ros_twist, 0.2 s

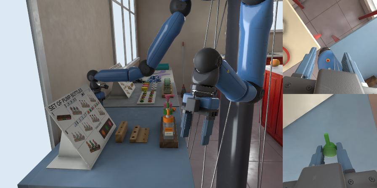R 488 -505 70, -7 -5 -100, 60 -80 0, 30. L 404 296 210, 23 6 -97, 25 -97 0, 59. Base. Camera 784 749 499, -41 -87 -26, -90 44 -5

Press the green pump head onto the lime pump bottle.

right_twist: {linear: {x: -0.070, y: 0.080, z: 0.208}, angular: {x: 0.03, y: -0.02, z: 0.38}}
right_gripper: {position: 0.014}
left_twist: {linear: {x: 0.000, y: 0.000, z: 0.000}, angular: {x: 0.00, y: 0.00, z: 0.00}}
left_gripper: {position: 0.059}
cmd_vel: {linear: {x: 0.000, y: 0.000}, angular: {z: 0.00}}
